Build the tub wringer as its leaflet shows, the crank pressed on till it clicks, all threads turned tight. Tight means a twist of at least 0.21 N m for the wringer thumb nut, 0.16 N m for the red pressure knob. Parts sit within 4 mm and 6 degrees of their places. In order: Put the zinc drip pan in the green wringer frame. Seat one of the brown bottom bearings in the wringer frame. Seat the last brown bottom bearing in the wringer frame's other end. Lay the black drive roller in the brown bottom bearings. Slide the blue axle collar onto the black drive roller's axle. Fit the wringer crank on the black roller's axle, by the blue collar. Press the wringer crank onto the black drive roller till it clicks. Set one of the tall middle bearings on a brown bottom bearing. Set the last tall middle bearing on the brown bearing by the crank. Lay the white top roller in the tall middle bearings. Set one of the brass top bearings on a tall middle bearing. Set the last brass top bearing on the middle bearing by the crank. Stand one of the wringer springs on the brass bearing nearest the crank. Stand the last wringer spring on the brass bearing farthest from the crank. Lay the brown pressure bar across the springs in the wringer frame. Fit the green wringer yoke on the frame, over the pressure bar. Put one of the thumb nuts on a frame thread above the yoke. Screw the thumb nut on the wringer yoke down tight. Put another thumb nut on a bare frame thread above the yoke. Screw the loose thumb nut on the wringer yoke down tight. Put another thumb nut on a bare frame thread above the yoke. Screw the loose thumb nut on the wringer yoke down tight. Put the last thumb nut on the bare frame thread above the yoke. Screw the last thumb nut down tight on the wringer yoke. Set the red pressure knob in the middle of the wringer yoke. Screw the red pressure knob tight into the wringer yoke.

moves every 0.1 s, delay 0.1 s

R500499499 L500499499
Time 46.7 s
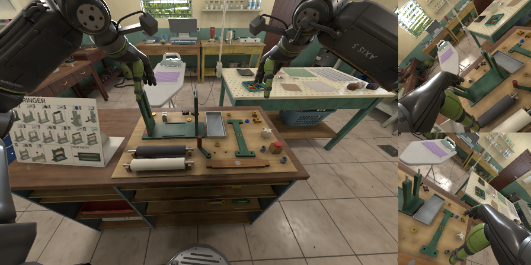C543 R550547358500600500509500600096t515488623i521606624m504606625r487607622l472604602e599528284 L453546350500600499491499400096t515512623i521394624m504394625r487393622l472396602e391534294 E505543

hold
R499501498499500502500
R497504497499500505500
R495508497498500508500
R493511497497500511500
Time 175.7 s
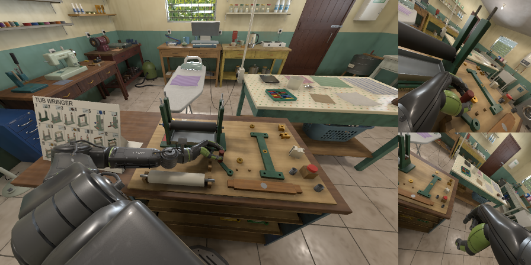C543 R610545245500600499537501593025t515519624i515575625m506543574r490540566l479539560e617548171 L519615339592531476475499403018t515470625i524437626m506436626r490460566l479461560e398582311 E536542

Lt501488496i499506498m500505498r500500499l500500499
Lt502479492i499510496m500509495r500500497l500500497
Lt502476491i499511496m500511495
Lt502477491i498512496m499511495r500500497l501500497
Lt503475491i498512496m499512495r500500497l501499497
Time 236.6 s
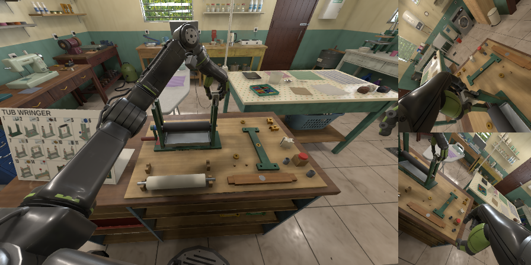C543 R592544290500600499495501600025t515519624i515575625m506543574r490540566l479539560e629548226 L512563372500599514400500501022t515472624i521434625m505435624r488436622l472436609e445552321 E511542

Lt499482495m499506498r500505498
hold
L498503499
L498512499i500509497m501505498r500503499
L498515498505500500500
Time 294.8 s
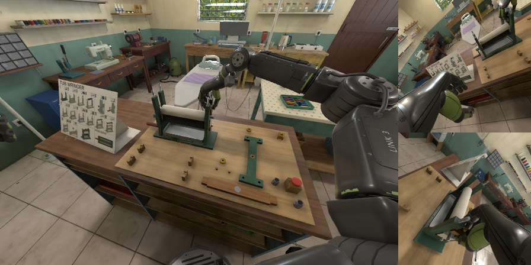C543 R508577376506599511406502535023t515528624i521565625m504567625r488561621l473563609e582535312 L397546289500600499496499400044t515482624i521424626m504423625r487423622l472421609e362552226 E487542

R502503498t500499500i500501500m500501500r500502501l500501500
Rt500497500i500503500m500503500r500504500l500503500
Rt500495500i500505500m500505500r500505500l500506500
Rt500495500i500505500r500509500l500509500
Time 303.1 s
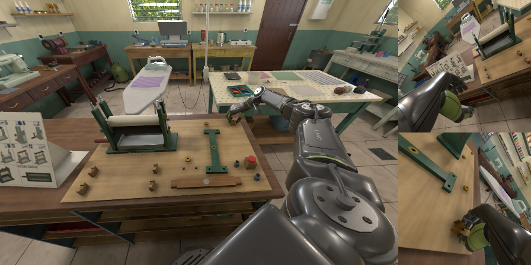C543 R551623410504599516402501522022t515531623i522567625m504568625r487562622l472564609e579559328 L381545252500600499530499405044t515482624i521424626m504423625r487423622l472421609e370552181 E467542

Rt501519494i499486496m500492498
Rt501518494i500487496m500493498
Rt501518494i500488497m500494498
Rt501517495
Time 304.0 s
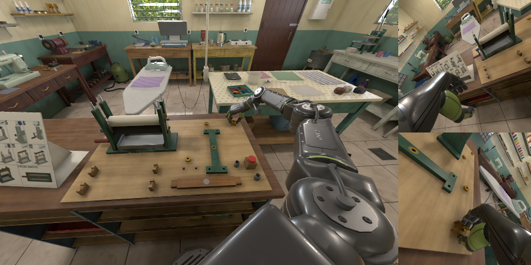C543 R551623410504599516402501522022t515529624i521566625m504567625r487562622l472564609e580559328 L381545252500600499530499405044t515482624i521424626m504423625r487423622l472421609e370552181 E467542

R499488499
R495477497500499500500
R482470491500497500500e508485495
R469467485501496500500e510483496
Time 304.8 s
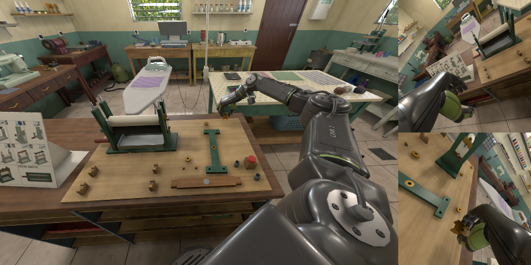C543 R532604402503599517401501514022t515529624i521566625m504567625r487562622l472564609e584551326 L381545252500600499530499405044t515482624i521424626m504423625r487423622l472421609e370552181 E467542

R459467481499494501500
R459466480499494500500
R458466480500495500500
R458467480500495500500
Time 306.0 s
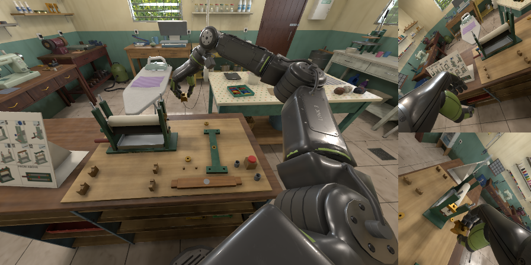C543 R478563379499599516401501488022t515529624i521566625m504567625r487562622l472564609e562534334 L382546252500600499530499405044t515482624i521424626m504423625r487423622l472421609e370552181 E467542

R457471480500494501500e463481501
R456475479500494501500
R454483478500494501500
R452488478500494501500
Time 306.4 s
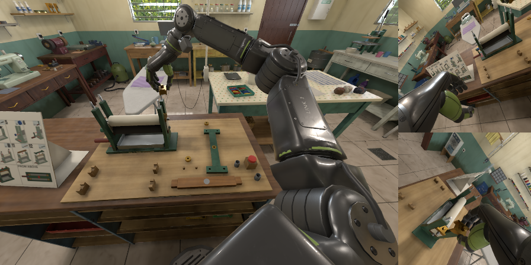C543 R459552371497599516402500480022t515529624i521566625m504567625r487562622l472564609e547526334 L382545251500600499530499405044t515482624i521424626m504423625r487423622l472421609e370552181 E467542

R452494478499494501500e456494497
R454497478499495502500e458495496
R462499481500496502500e466497495
R473499486500497501500
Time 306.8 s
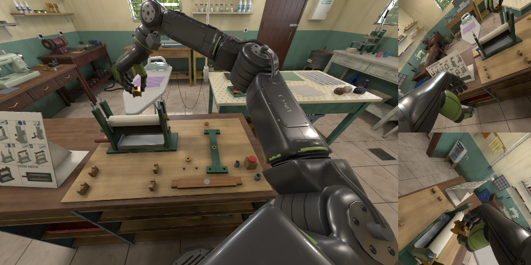C543 R438551362494599514404498472022t515529624i521566625m504567625r487562622l472564609e529524333 L382546251501600499530499405044t515482624i521424626m504423625r487423622l472421609e371552181 E467542

R487498493500498501500
hold
hold
hold
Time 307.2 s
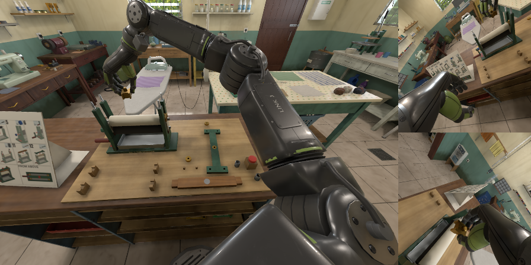C543 R432550360493599514405498470022t515529624i521566625m504567625r487562622l472564609e523524332 L382546252501600499530499405044t515482624i521424626m504423625r487423622l472421609e371552181 E467542

hold
hold
R502499499
R503499500
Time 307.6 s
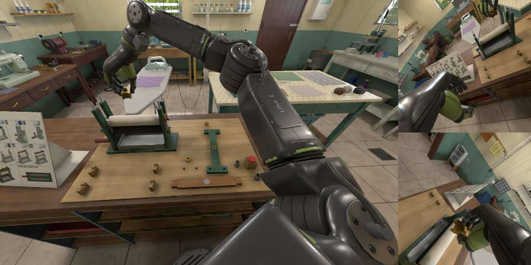C543 R432551360493599514405497470022t515529624i521566625m504567625r487562622l472564609e523524332 L382546251501600499530499405044t515482624i521424626m504423625r487423622l472421609e371552181 E467542

R504499500
hold
hold
hold
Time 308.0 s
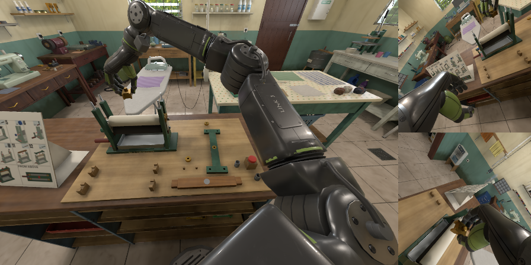C543 R433551360493599514405497470022t515529624i521566625m504567625r487562622l472564609e523524332 L382546251501600499530499405044t515482624i521424626m504423625r487423622l472421609e371552181 E467542

B501502499
B503508496
B507518491
B511528486
B515536482
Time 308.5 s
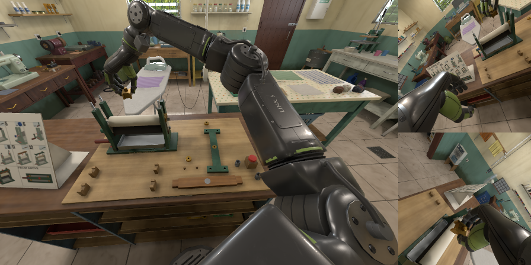C543 R433550360492599514405497470022t515529624i521566625m504567625r487562622l472564609e521524332 L381545251500600499530499405044t515482624i521424626m504423625r487423622l472421609e369552180 E467542

B518543478
B521549475
B522553473
B523555472
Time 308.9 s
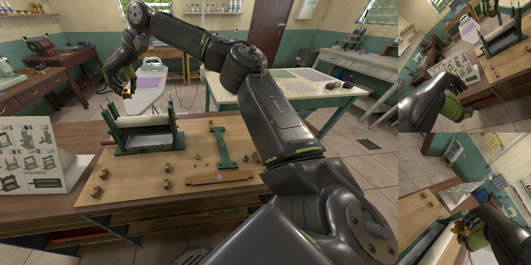C543 R433551360493599514405497470022t515529624i521566625m504567625r487562622l472564609e522524332 L381546252501600499530499405044t515482624i521424626m504423625r487423622l472421609e370552181 E467542

B524557471
Ri499489497m501493497 B524557471
B523554473
B522551475
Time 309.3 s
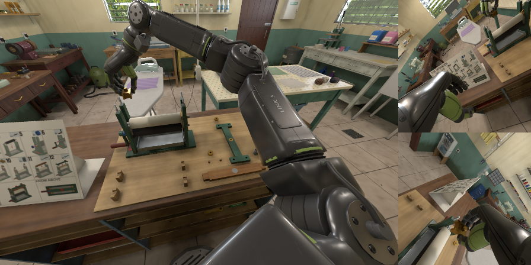C543 R433551360493599514405498470022t515529624i521566625m504567625r487562622l472564609e523524332 L382546252501600499530499405044t515482624i521424626m504423625r487423622l472421609e371552181 E467542

B519546477
B516538480
B513530484
Rt501518494i499488496 B509522489
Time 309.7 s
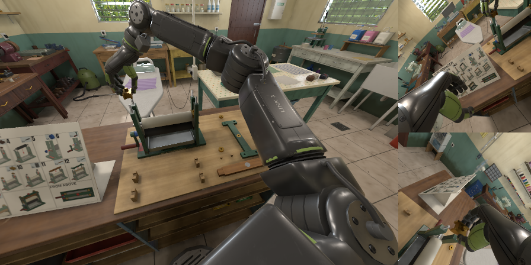C543 R434551360493599514405498470022t515529624i521566625m505567625r487562622l472564609e525524332 L382546252501600499530499405044t515482624i521424626m504423625r487423622l472421609e372552181 E467542

B505513494
hold
hold
Rt501519494
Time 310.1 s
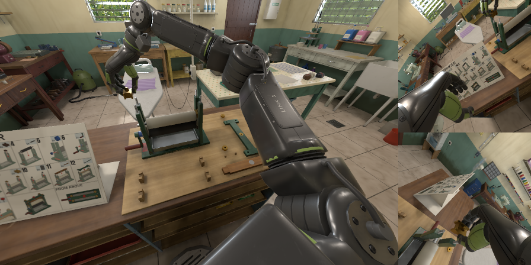C543 R434551360493599514405498470022t515529624i520566625m505567625r487562622l472564609e525524332 L383546252501600499530499405044t515482624i521424626m504423625r487423622l472421609e372552181 E467542

Ri500488496m500493497
hold
hold
Rt502521493i500487496
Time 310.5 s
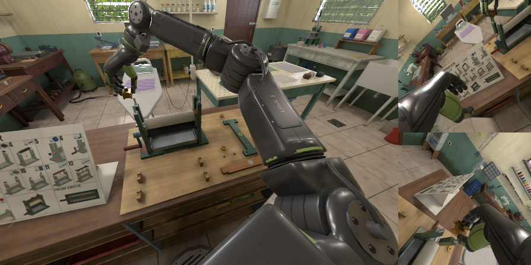C543 R433551360493599514405497470022t515529624i521566625m504567624r487562622l472564609e523524332 L382545251500600499530499405044t515482624i521424626m504423625r487423622l472421609e370552180 E467542

hold
hold
hold
R504504503500501499500
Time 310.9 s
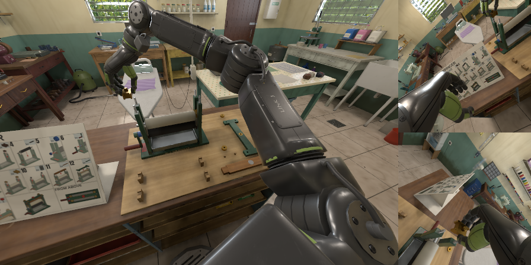C543 R433551360493599514405498470022t515529624i521566625m504567624r487562622l472564609e523524332 L382546251501600499530499405044t515482624i521424626m504423625r487423622l472421609e371552181 E467542

R506511506
R506517506500501499500
R505518504
R504517502
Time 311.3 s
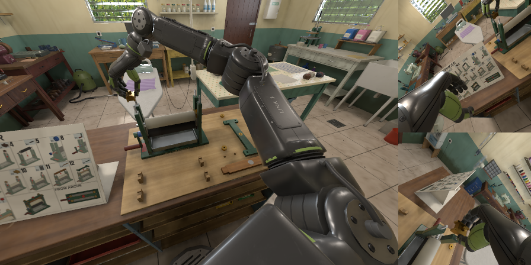C543 R434555362495599514404499471022t515529624i521566625m504567624r487562622l472564609e524526333 L382546251501600499530499405044t515482624i521424626m504423625r487423622l472421609e371552181 E467542

R503514500
R502508499
hold
hold
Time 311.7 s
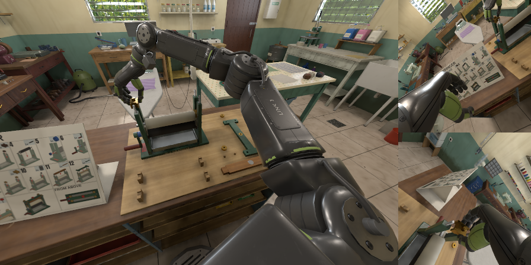C543 R435562362495599514404499471022t515529624i521566625m504567624r487562622l472564609e526529334 L382546251501600499530499405044t515482624i521424626m504423625r487423622l472421609e371552180 E467542

R502504498500501499500
R502509497500501498500
R503511498
R502509499
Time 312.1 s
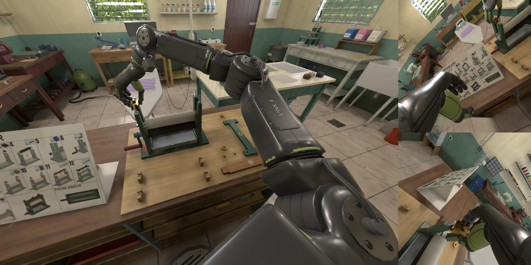C543 R435564362496599514404501472022t515529624i521566625m504567624r487562622l472564609e526530335 L382546251501600499530499405044t515482624i521424626m504423625r487423622l472421609e371552181 E467542

R502505499e501500500
hold
hold
hold
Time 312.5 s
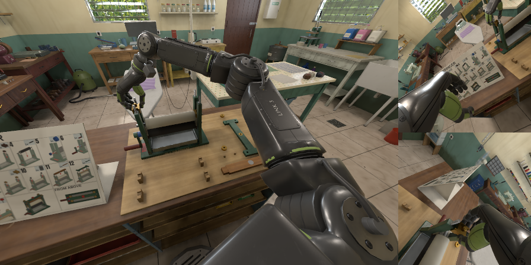C543 R435567362497599514404501472022t515529624i521566625m504567624r487562622l472564609e527531335 L382546251501600499530499405044t515482624i521424626m504423625r487423622l472421609e371552180 E467542

hold
hold
hold
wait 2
R501507500
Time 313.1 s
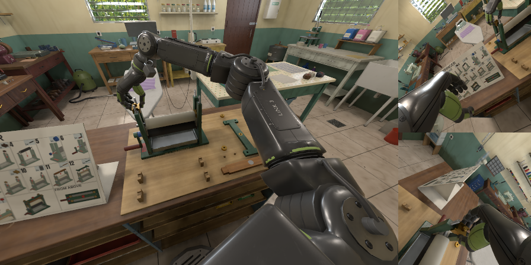C543 R435567362497599514404501472022t515529624i521566625m504567624r487562622l472564609e527531335 L382546251501600499530499405044t515482624i521424626m504423625r487423622l472421609e371552180 E467542

R501515500
R502520500
R502520499
R502519499
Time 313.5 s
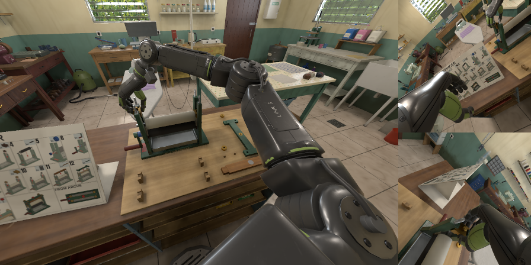C543 R435573362497599514404501472022t515529624i521566625m504567624r487562622l472564609e528533336 L382546251501600499530499405044t515482624i521424626m504423625r487423622l472421609e371552181 E467542

R501516499t502516495i499490497m500494498r500498499
R501510499t500506499i500497500m500498500r500499500
Rt500499500i500501500m500501500r500501500l500501500
Rt500497500i500503500m500503500r500504500l500504500
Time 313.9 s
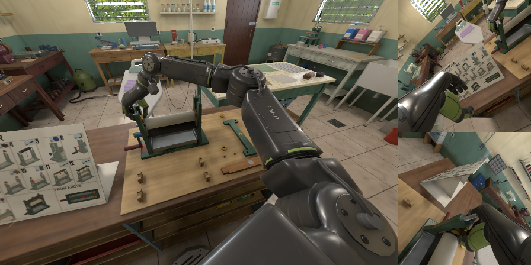C543 R435580361497599514404501472023t515529624i521566625m504567625r487562622l472564609e529537337 L382546251501600499530499405044t515482624i521424626m504423625r487423622l472421609e371552180 E467542

Rt500497500i500504500m500504500r500505500l500505500
Rt500496500i500503500m500503500r500505500l500505500
R502499500m500501500r500507500l500506500
Rt500497500l500505500
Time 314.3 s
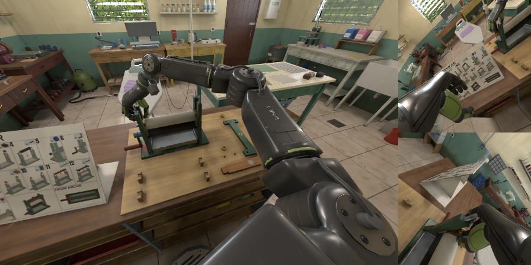C543 R435580361497599514404501472030t515525624i521570625m504571625r487567622l472569609e529537337 L382546251501600499530499405044t515482624i521424626m504423625r487423622l472421609e371552181 E467542

hold
hold
R502488499t500495500i500505500m500505500r500505500l500505500e498492498
R502476499t500495500l500505500
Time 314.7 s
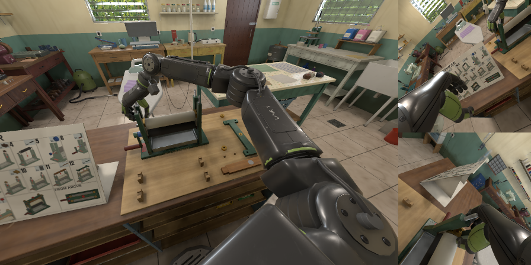C543 R435580362497599514404501472033t515523624i521571625m504571625r487572622l473574609e529537337 L382546251501600499530499405044t515482624i521424626m504423625r487423622l472421609e371552181 E467542

R501465500
R501462499i500502500
R503460499
R508462500t500504500i500495500m500496500r500495500l500495500e497482494
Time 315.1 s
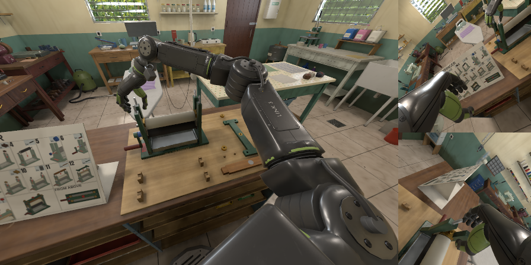C543 R435567362497599514404501472043t515518624i521576625m504576625r487577622l473578609e527531335 L382546251501600499530499405044t515482624i521424626m504423625r487423622l472421609e371552180 E467542

R524473501500498500500i500495500e513487498
R541483501499496500500t500501500i499500500m500501500e531495502
R552493501499496499500t501507499i500498499m500499500l500499500
R555497501499495499500t500499500i500499500m500501500
